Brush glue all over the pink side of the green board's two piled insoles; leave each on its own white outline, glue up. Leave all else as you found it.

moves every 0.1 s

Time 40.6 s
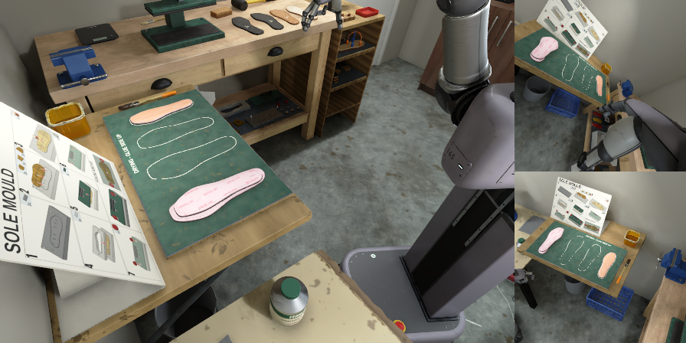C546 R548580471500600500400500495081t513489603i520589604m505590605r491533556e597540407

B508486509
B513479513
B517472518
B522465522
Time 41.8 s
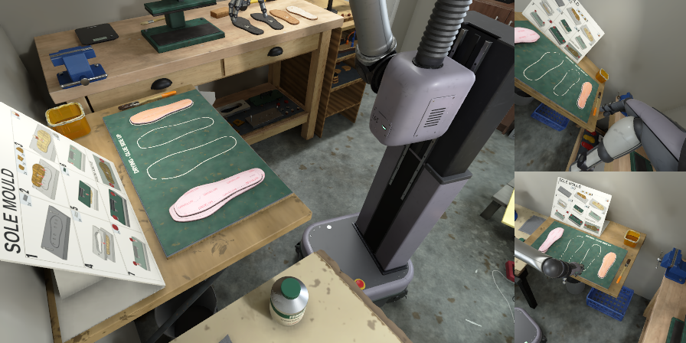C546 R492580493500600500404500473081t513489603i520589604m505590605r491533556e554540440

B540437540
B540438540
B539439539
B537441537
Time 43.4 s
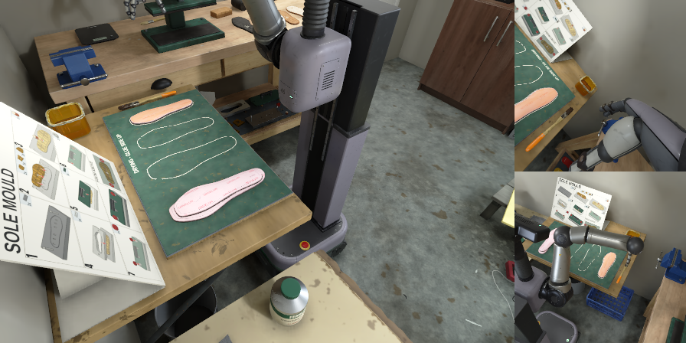C546 R417580501500600500415500448081t513489603i520589604m505590605r491533556e492540468

hold
hold
hold
R501499499
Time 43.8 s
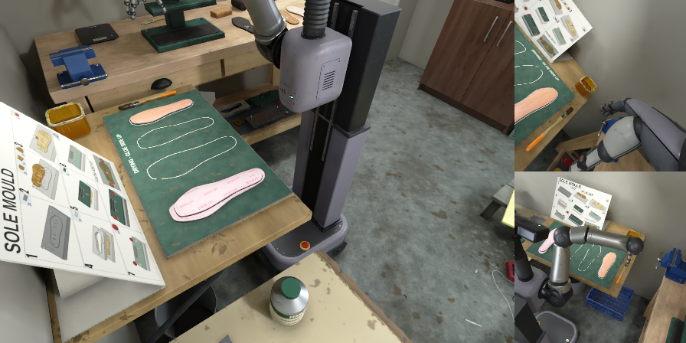C546 R418580501500600500415500448081t513489603i520589604m505590605r491533556e492540468

hold
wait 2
Re506495507
Re513489516
Re519484525
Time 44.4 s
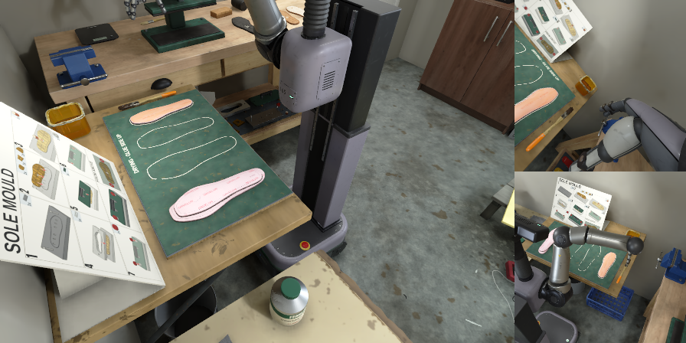C546 R417580501500600500415500448081t513489603i520589604m505590605r491533556e493538470

Re521484529
R500499499t500502501i500496501m500498500e520485531
R488499494502497508500t500511501i500492501m500489500e514490524
R473498489504494517500t500511501m500488500e506495516
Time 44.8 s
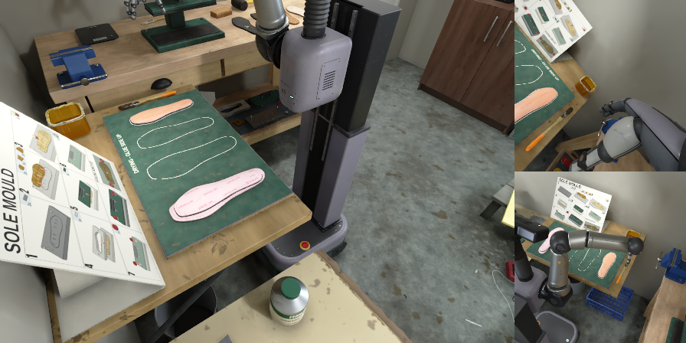C546 R417580501498600500415499447080t513493604i520585605m505586605r491533556e500533480

R457498483506491527500t500506500i500495500m500495500e499498512
R447499480508489533500t500502500e494499515
R442499480510490536500t500509501i500495501m500495500r500500499e490499520
R441500482512493536500t500502500i500498500m500498500r500501500e486500526
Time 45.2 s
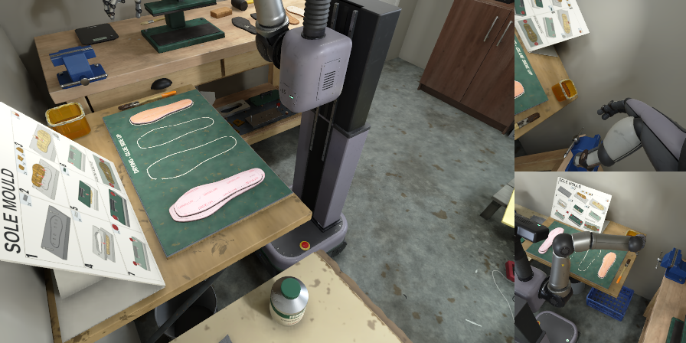C546 R398579496464593507427476436066t513501605i520579606m505580605r491533555e499533485

R446501484513499533500t500507500i500497500m500497500e484501528
R453503486514505528500t500497500i500500499m500501500r500500501e483503528
R464512486516510519500t500497500e482505507
R476523485517514509500i500501500
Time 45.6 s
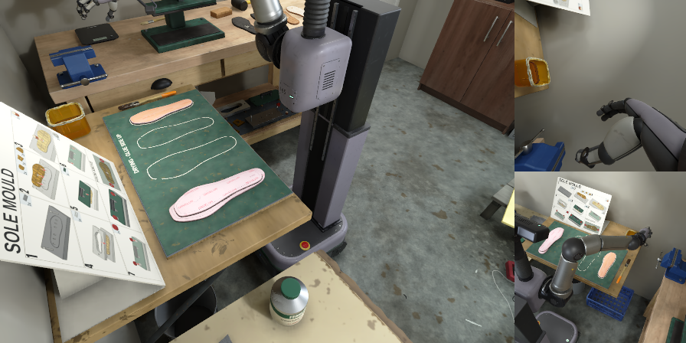C546 R380580491435573522436463433062t513503605i520577605m505578605r491534556e493534493

R492538479518512495500
R508544470518508485500e485506516
R524544464515501477500e482506558
R537540462512495472500e479511565
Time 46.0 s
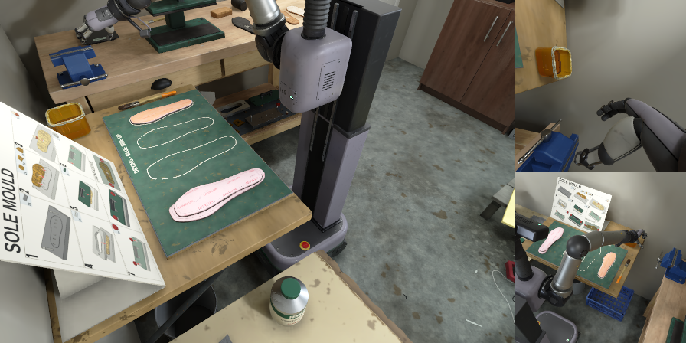C546 R380594483448573544425486435064t513501605i520578605m505578605r491534556e487536494

R546533457509488470500e479515554
R551526452506482470500e479519542
R554519450503477471500e479520535
R556514451501474472500e479521526
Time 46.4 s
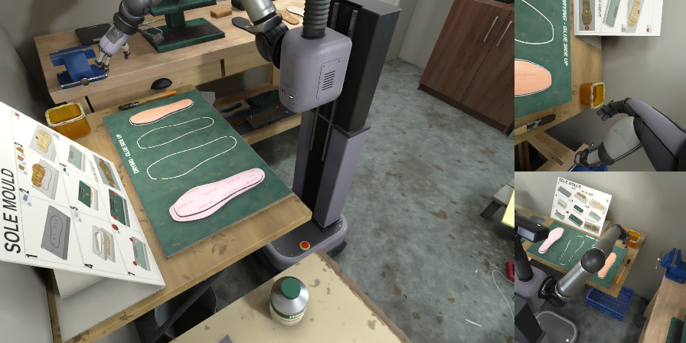C546 R397605467468584543439516423064t513501605i520578605m505578605r491534556e480541510

R557509453499472474500e479520518
R558505454498471475500e480519511
R558498456495469477500
R559491460492468480500
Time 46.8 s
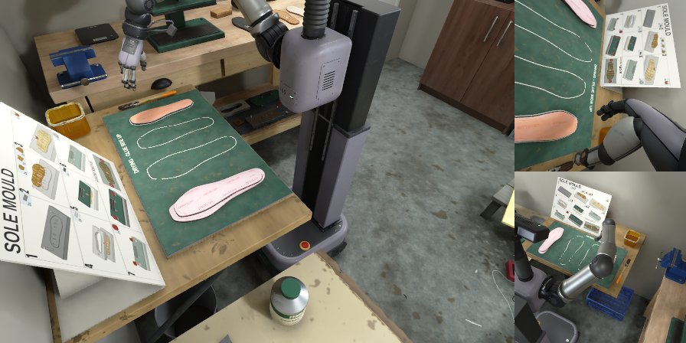C546 R417607451482593532476528407064t513501605i520578605m505578605r491534556e474548515

R559484463489466482500
R559481466488466483500
R558480465488466484500
R558482464488467485500
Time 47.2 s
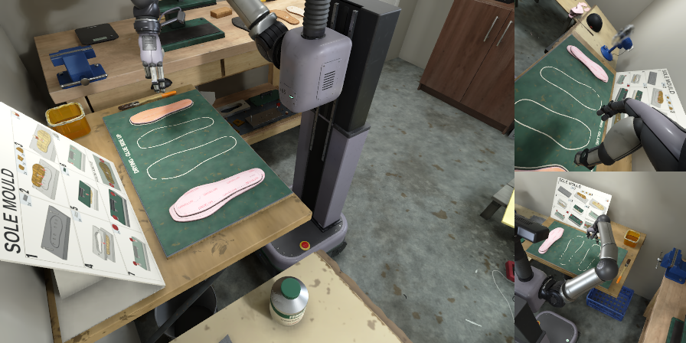C546 R437602438492599514520515403064t513501605i520578605m505578605r491534556e469553518

R555492458490472487500
R552504452492478490500
R547519446495487493500
R542529443
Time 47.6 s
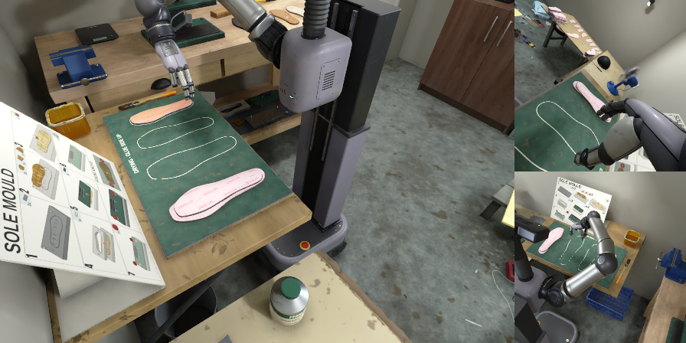C546 R453600424501600503547502412064t513501605i520578605m505578605r491534556e465554509

R539535442
R537537442
R537538442
R536538442
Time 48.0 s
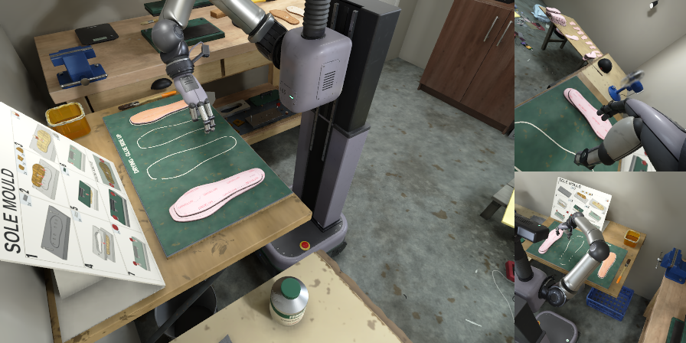C546 R466611404503600502550500413064t513501605i520578605m505578605r491534556e463553491

R536538443
R535539444
R530538453
R523536464
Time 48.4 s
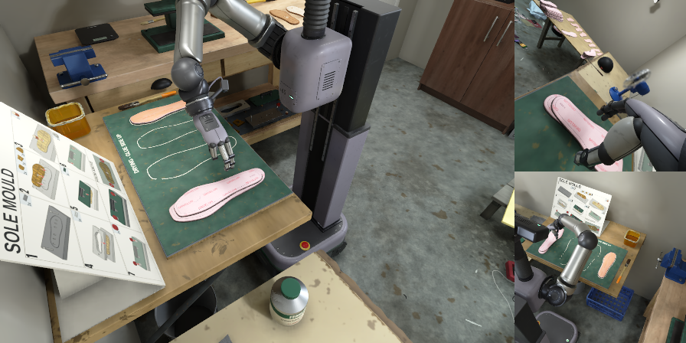C546 R480626383503600502550500413064t513501605i520578605m505578605r491534556e466557470

R514527479
R507516489
hold
hold
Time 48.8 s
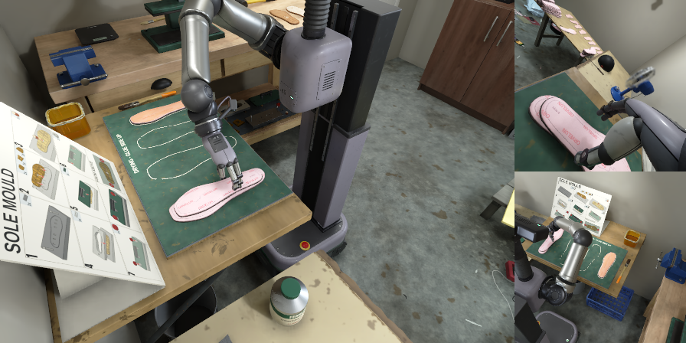C546 R483633377503600502549500413064t513501605i520578605m505578605r491534556e467561464

hold
R500509500
R499517500
R499521500
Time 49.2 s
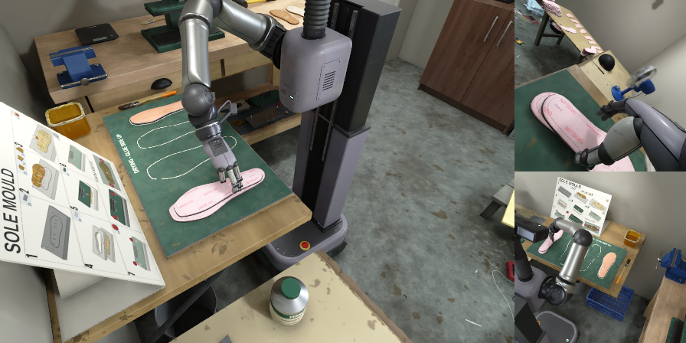C546 R483636377503600501549500413064t513501605i520578605m505578605r491534556e466562463

R500518499
R501511500
R501505500
hold
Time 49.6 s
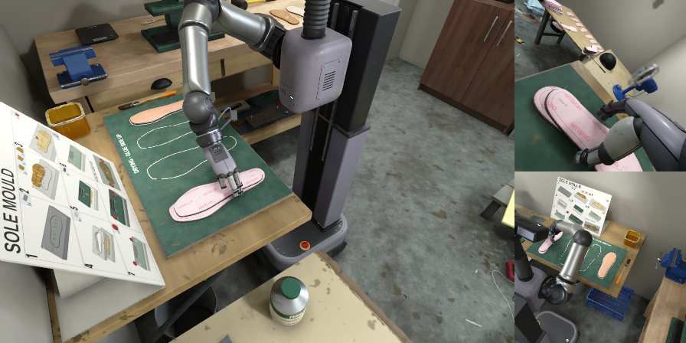C546 R483640377503600501549500413064t513501605i520578605m505578605r491534556e465564462

Rt500503500i500496500m500496500
Rt500511500i500488500m500488500
Rm500488500
Rt500510500i500489500m500488500
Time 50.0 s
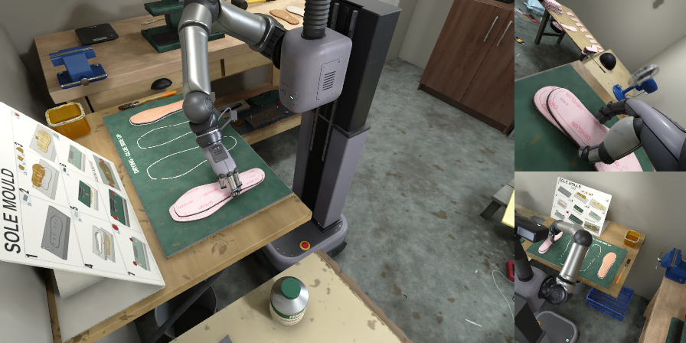C546 R483640377503600501549500413049t513508605i520568606m505569606r491534556e465564462

Rt500501500i500500499m500499500
Rt500505500i500499500m500498499r500500498
hold
Rt500507499i500497500m500495499r500500497
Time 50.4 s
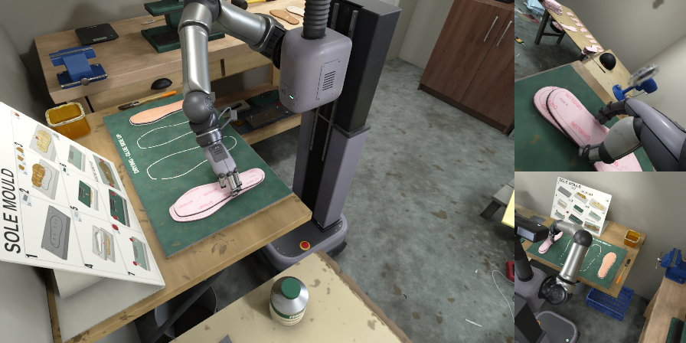C546 R483640377503600501549500413046t513509605i520567605m505568605r491534555e465564462

Rt500507499i500496499
Rt500508499i500495499m500494499r500500498
Rt501508499i500495500m500494499r500501498
Rt501509499m500493499
Rt501510499i499495500r500501498
R501497500t501511498i499494499m500492498r500501498
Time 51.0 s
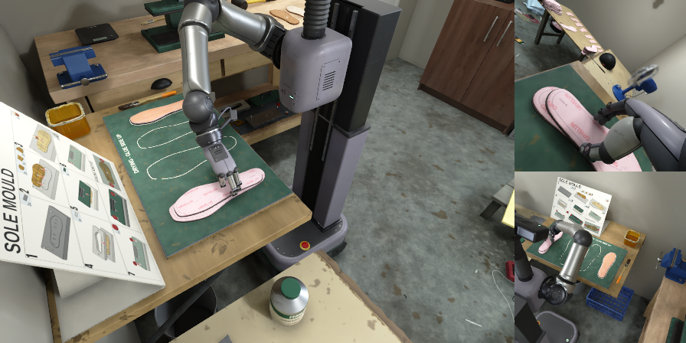C546 R483640377503600501549500413040t513512604i520564605m505566605r491535551e465564462

R499491502t501513498
R494483510t501514498i499494499m500491498r500501498
R488478521t501515498i499493499
R478481537r500500498
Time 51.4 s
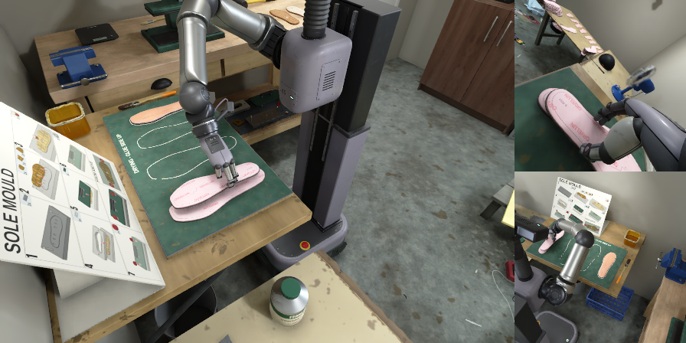C546 R480635381503600501549500413040t513512604i520564605m505566605r491536549e465562466

R470489551
R463495560
R462498564
R461499564501501500500
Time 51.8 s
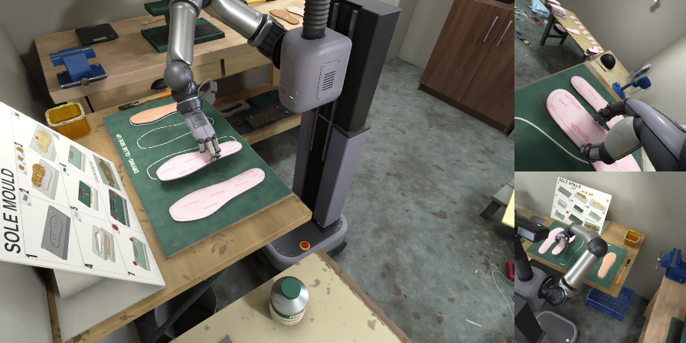C546 R468633402503600501549499413040t512512605i520563605m505566605r491536547e459560485

R462499564
R462499563
R462500563
R464502559
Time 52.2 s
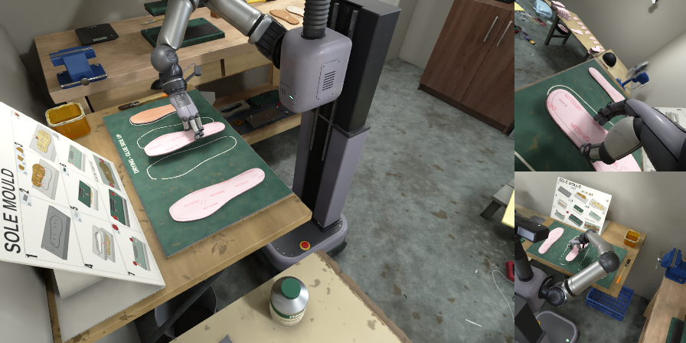C546 R454633424503600501548499412040t512512605i520563605m505566605r491536547e458562506

R467505554
R474511543
R480514532
R488512519
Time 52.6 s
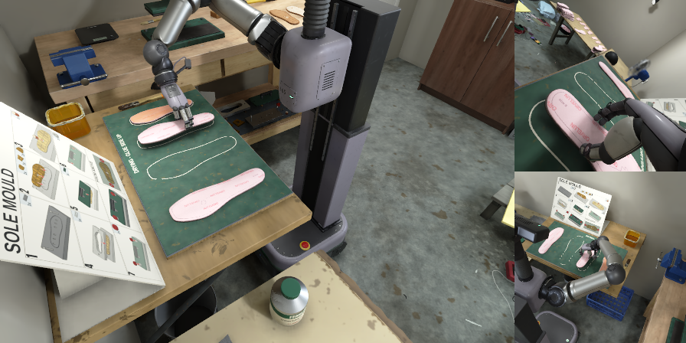C546 R446637439503600501548499412040t512512605i520563605m505566605r491536547e459568520

R494507509
hold
hold
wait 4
R502498499
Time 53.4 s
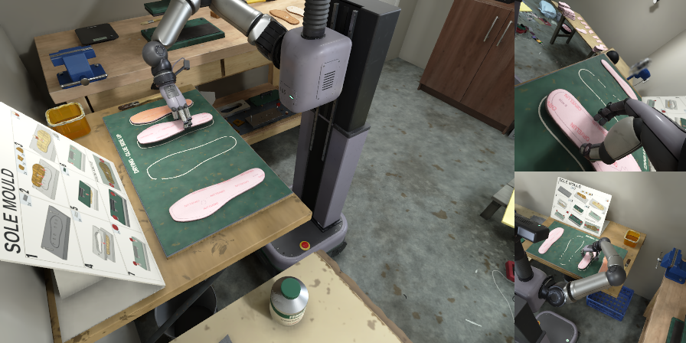C546 R445638440503600502548500412040t512512605i520563605m505566605r491536547e459569521

hold
hold
hold
R500504499
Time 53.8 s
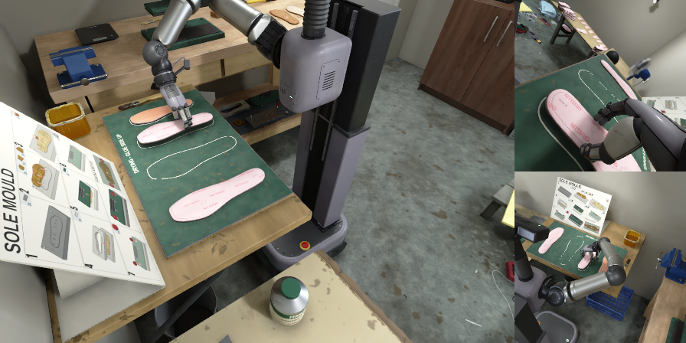C546 R445638440503600502548500412040t512512605i520563605m505566605r491536547e459569521

R500508499
R500510499
R500509499t501514498i500494499r500501499
R500506499t501509499i500498500m500496499r500500501
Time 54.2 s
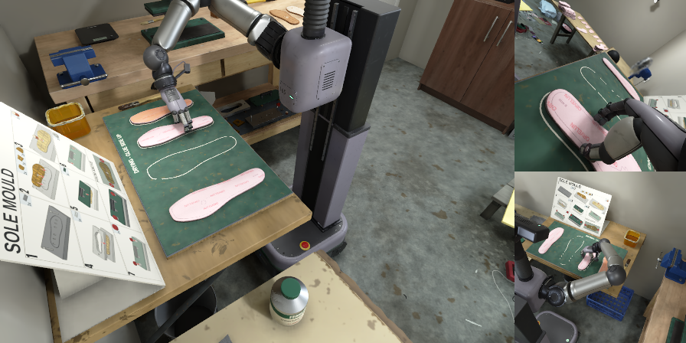C546 R445641440503600502548500412040t512512604i520563605m506566605r491536547e458570521

Rt501500500i500505500m500503500r500499504
Rt500494500i500510500m500507500r500498508
Rt500492500i500510500m500508500
Rt500491500
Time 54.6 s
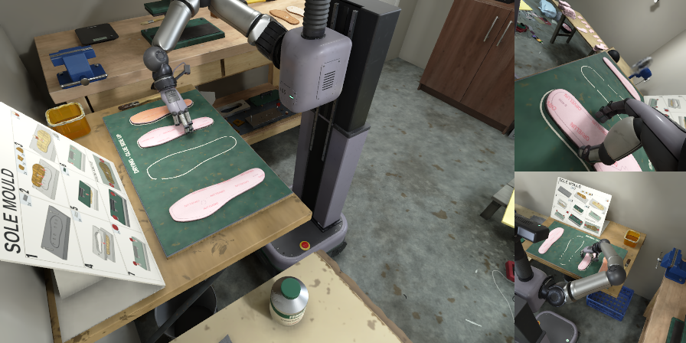C546 R444641440503600502548500412053t513507605i520573605m506573605r491534554e458570520

Rt500495500m500502500
Rt500499500
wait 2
R501492499
R502484498t500496500i500504500m500505500
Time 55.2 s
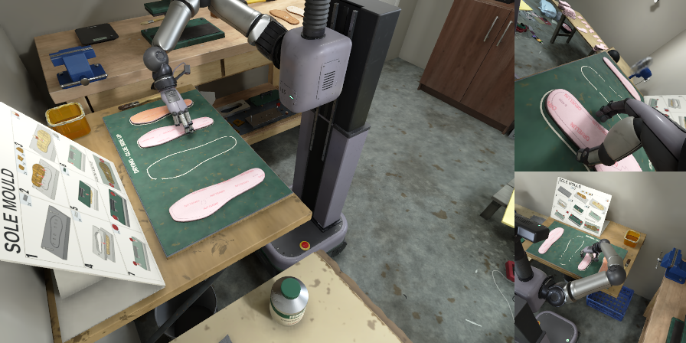C546 R444641440503600502548500412057t513504605i520574605m506574605r491534555e458570521

R508474489t500494500i500507500m500507500
R516470477500499500500t500494500
R527476459500497500500
R535486445500496500500
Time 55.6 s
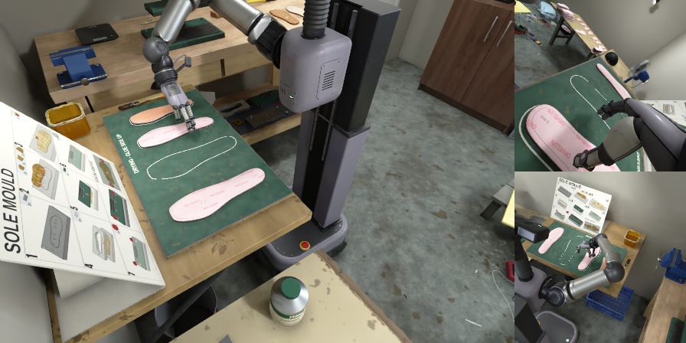C546 R449632433503600502549500413069t513498605i520580605m506580605r491534555e459565516

R541495436500496500500
R543499434500496500500
R544499434499496500500
R543499434499496500500
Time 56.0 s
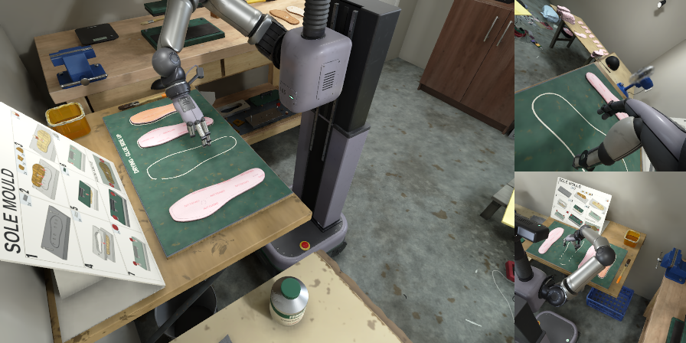C546 R462631411503600503554501416070t512498605i520581605m506580605r491534555e458560496

R542500436499496500500
R540502440
R536505446499498500500
R532507452
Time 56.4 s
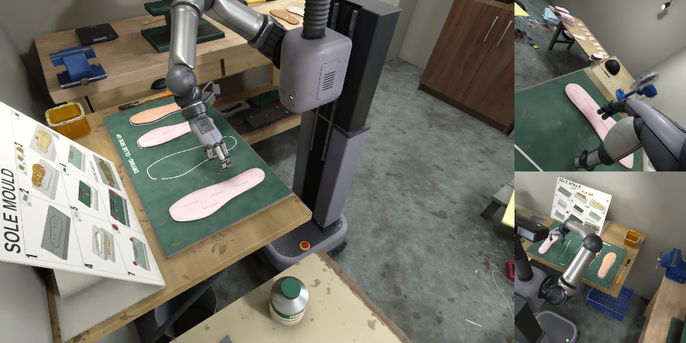C546 R476631390503600502557500418070t512498605i520581605m506580605r491534555e462560475

R527509459
R522509466
R515506478
R508504489
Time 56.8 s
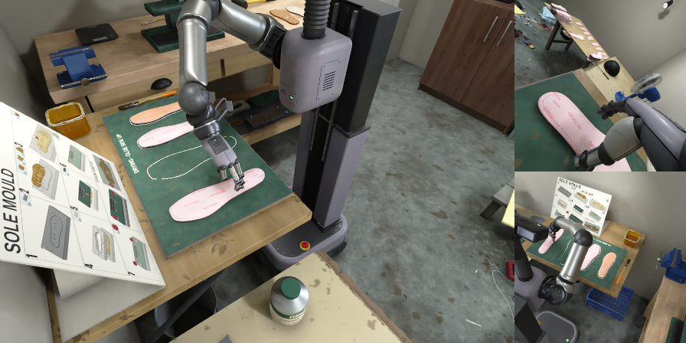C546 R483635377503600502557500418070t512498605i520581605m506580605r491534555e466563462

hold
hold
R500499500
hold
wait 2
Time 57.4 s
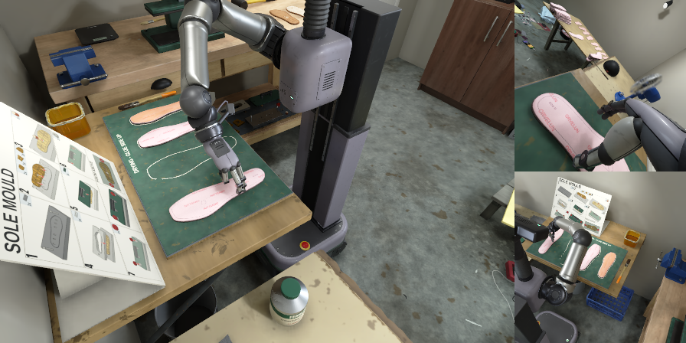C546 R484635376503600502557500418070t512498605i520581605m506580605r491534555e466564461

hold
hold
R501500501
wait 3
R500508501500499500500
R500517501
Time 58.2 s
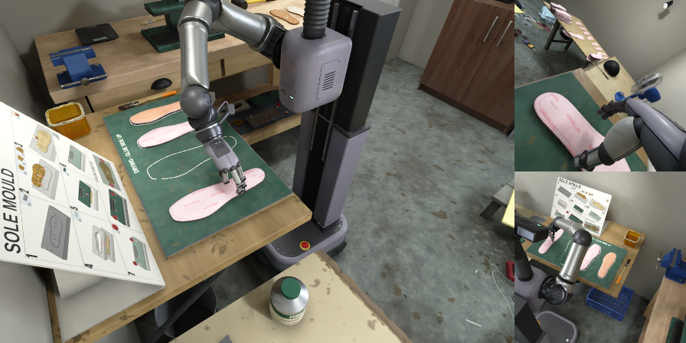C546 R484636376503600502558500418070t512498605i520581605m506580605r491534555e466564462

R500522501
R501520501
hold
hold
